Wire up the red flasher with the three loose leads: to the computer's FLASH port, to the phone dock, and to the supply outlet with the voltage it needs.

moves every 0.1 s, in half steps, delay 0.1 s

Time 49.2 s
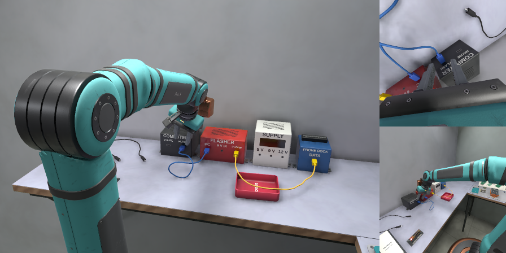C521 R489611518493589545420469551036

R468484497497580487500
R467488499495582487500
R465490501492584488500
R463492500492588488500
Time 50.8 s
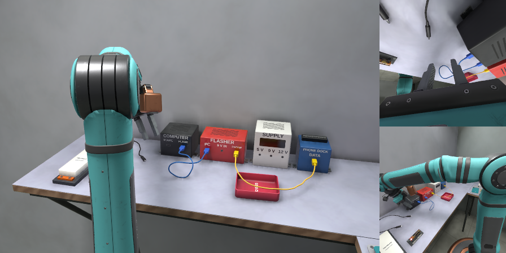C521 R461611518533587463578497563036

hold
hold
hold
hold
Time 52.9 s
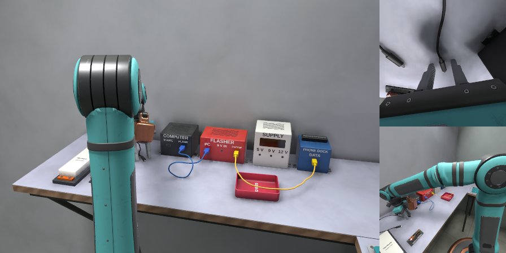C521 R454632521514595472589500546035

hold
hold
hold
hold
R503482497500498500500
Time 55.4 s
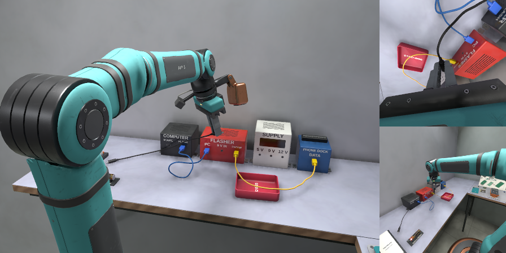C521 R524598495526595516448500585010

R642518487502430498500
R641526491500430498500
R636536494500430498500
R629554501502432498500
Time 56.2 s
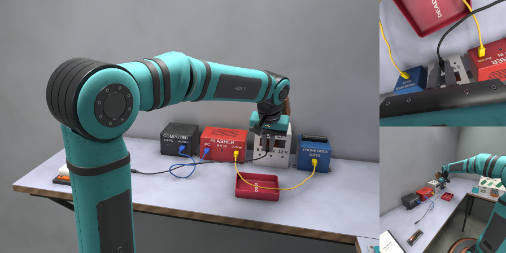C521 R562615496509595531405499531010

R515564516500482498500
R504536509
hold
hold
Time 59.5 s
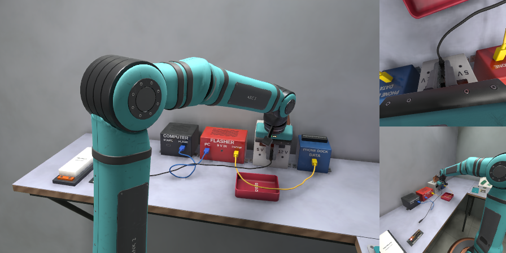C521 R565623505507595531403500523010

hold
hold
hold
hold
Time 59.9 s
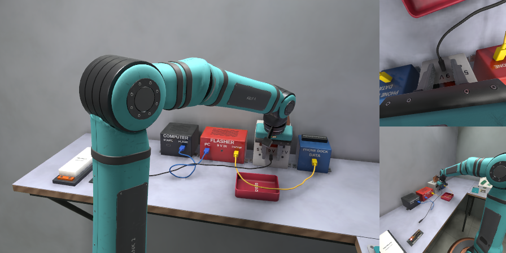C521 R565623505507594533403499523036

hold
hold
R497484495
R494466489
R484438478500496500500
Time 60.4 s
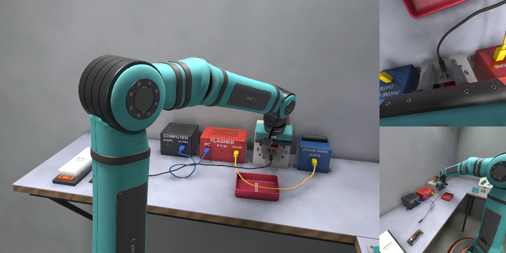C521 R565622505507594533403499523036

R470416469500490500500
R440410467500478500500
R411416469498466500500
R384438477498452500500
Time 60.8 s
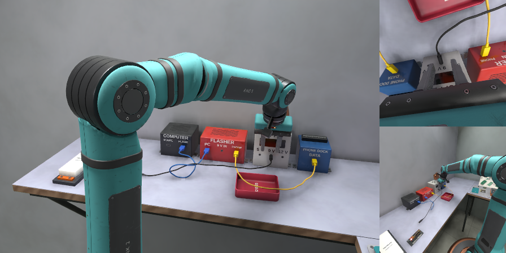C521 R560610500505594533401499517036

R369460482498444500500
R361478489500438500500
R357488492500436500500
R356496494500436502500
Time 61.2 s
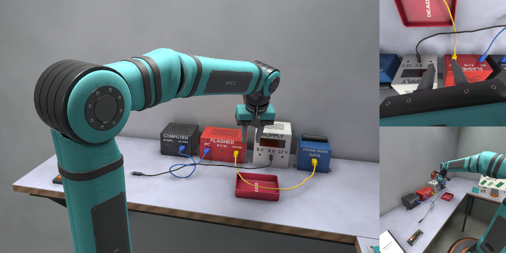C521 R540604497496595532401500487036

R356498494498436502500
R356500494498436502500
R354498493500436502500
R354498493500436500500
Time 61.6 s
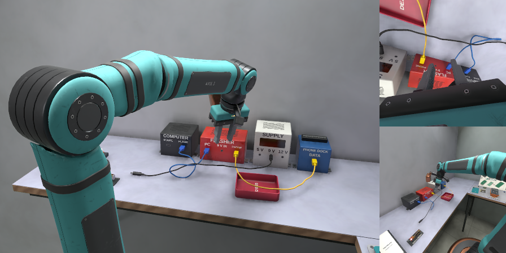C521 R517603496486595528411500454036

R356500494500436500500
R356500494500436500500
R358500494500436502500
R358504492500436502500
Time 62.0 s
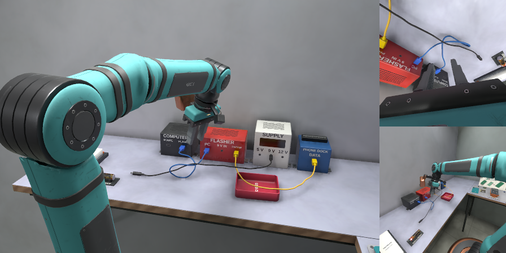C521 R495603495478595521433501426036

R358508492498436502500
R360522493498438502500
R366536494500440502500
R385556494500448502500
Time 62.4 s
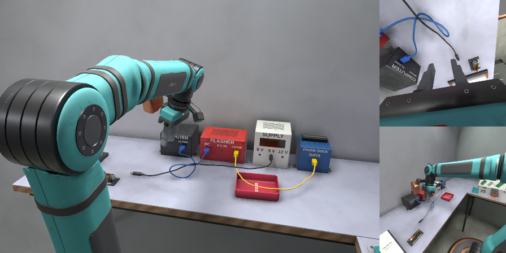C521 R473605494472595512462500408036

R407570494500458502500
R436566494500472500500
R460554496500482500500
R480532496
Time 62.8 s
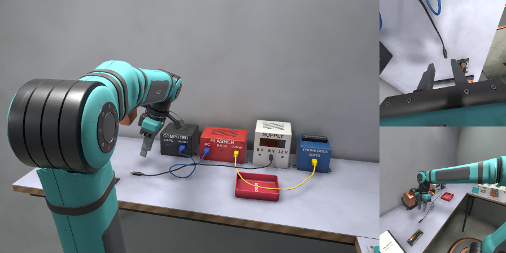C521 R459615493470595505483500401036

hold
hold
hold
hold
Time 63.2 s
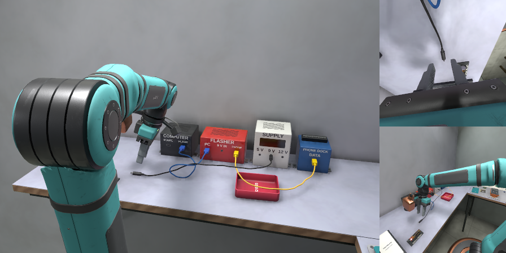C521 R457619493470595504486500401036

hold
hold
R500498498
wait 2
R498508498500504500500
R495520497502506502500
R489536496502510502500
R486546497502512500500
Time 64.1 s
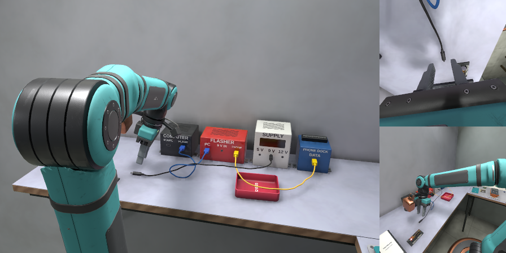C521 R457620493469595505484500401036

R484550497500510500500
R486546499
R488540499500504500500
R490530500
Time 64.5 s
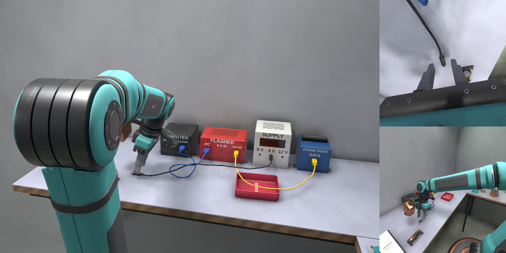C521 R454628493470595506479500402036

R492522498
R496514499
R498506500
hold
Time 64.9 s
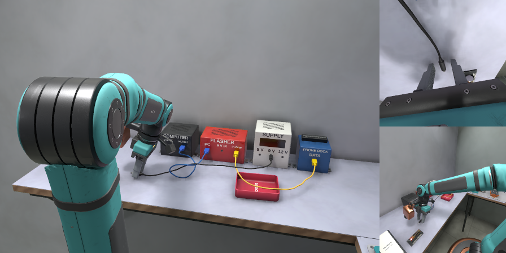C521 R453632493470595507478500402036

hold
R498498498500500500464
hold
hold
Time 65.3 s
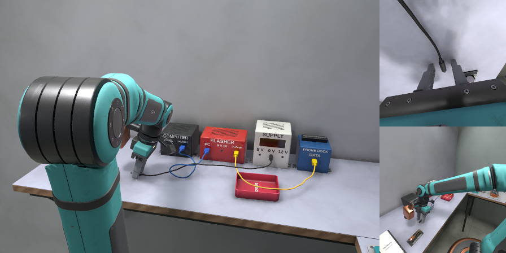C521 R453632493470595507478500402020

hold
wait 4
R502484498
R502466498500502500500
R506432499500504500500
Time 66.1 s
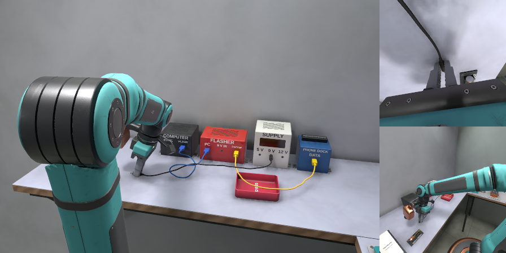C521 R453632493470595507478500402010

R508404500500506500500
R510380500500508500500
R514370501500510500500
R524366501500516500500
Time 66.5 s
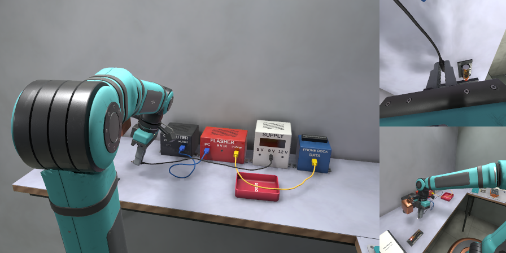C521 R455617493470595508475500403010

R538370502500524500500
R561380501502540500500
R584398502502554500500
R604426502502570502500
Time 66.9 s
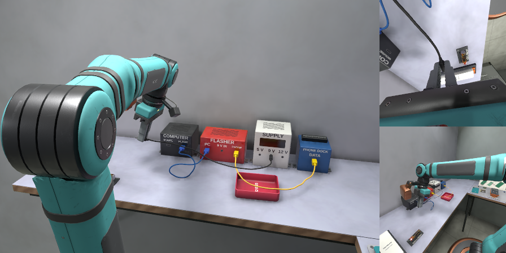C521 R461597494471595512460500408010

R620454503500578502500
R628480503500584500500
R633496502500586500500
R635506502500586498500
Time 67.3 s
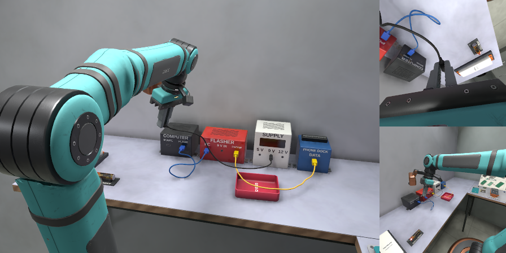C521 R480589495477595523426499432010

R635512502500588498500
R634524506500588498500
R630536512500586498500
R623556520502580498500
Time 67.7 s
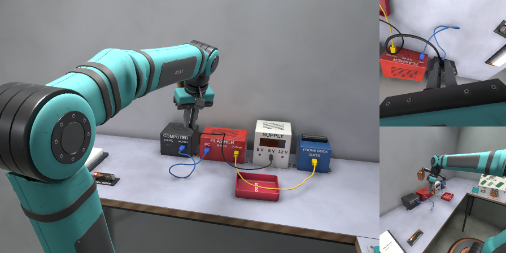C521 R501591496490595531403498474010

R609576527500570498500
R587596535500556498500
R565610541500544498500
R544614542501530496500
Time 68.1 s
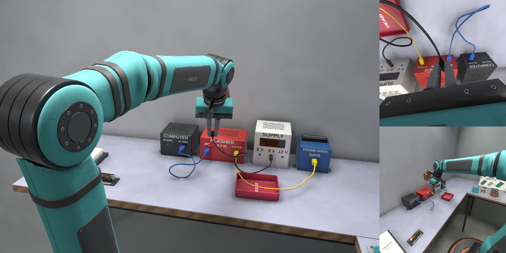C521 R518603501502594533401499511010

R526610540500520498500
R513588534
R507564524500506500500
R503534513
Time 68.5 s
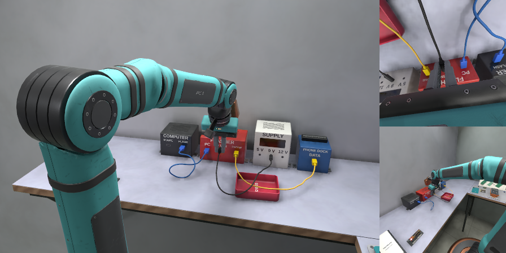C521 R522620507507594532403499522010

R501516506
hold
hold
hold
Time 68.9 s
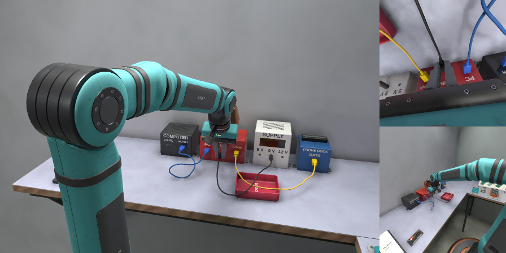C521 R523623508507594532403499523010

R499496504502500498500
R500496510
R503496515
R504496517
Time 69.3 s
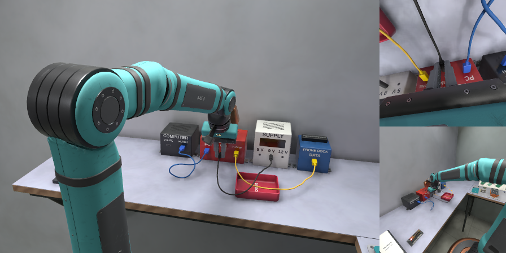C521 R523623510508594533403500523010

R504496517
R504496517
R504498517
R504498517
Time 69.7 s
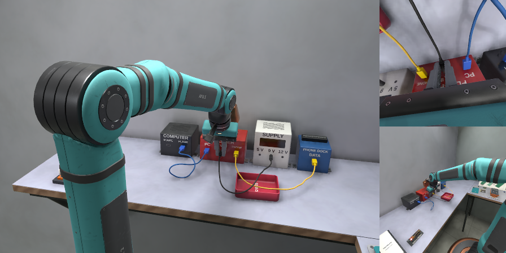C521 R524623513508594533403500523010

R504498519
R504498521
R504498521
R504498517
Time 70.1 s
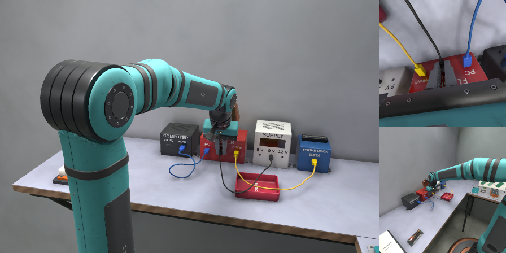C521 R524623514507595531403500523010

hold
hold
R504498511
R501500506
hold
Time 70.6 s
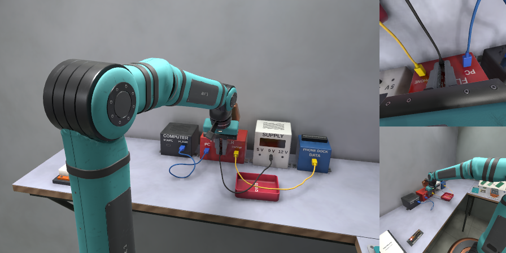C521 R524623514507595530403500523010

hold
hold
R500498502
R498498500
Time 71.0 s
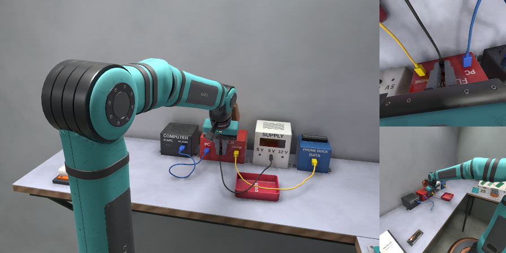C521 R524623514507595531403500523010

R498498498
R498498498502500498526
hold
R498498498
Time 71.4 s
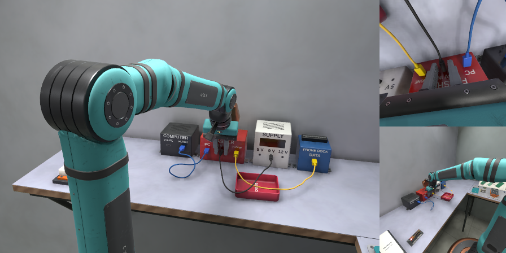C521 R524623515508594532403500523036

hold
hold
hold
R499486494
R496472489
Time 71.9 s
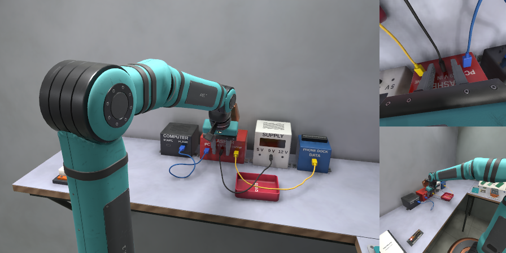C521 R524623514508594533403500523036

R494448478
R491426465
R488412452
R484408441
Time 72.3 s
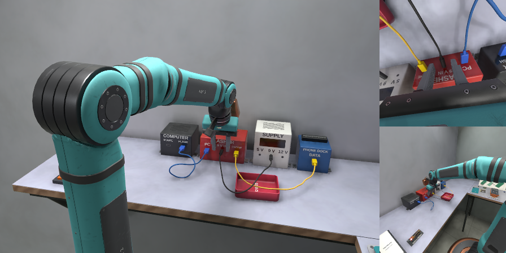C521 R523615511508594533403500523036

R483414435
R483424435
R485440446
R488458459
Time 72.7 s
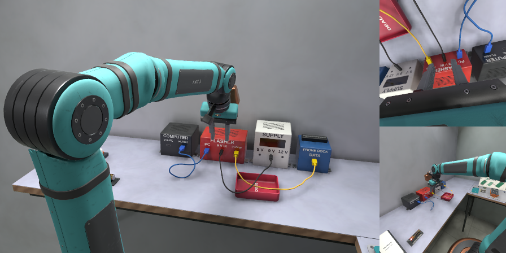C521 R521602501508594533403500523036

R493476476
hold
hold
hold
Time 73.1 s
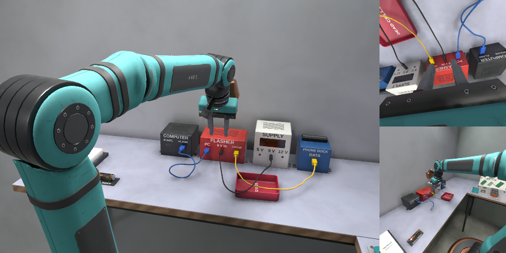C521 R520598497508594533403500523036

hold
hold
hold
hold
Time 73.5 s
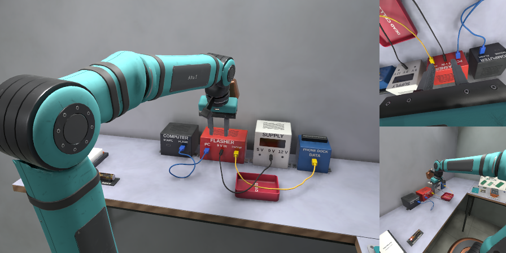C521 R520598497508594533403500523036

hold
hold
hold
hold
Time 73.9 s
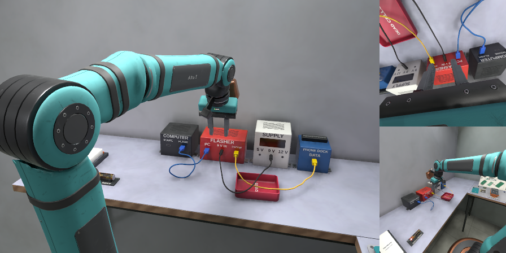C521 R520598497508594533403500523036

done
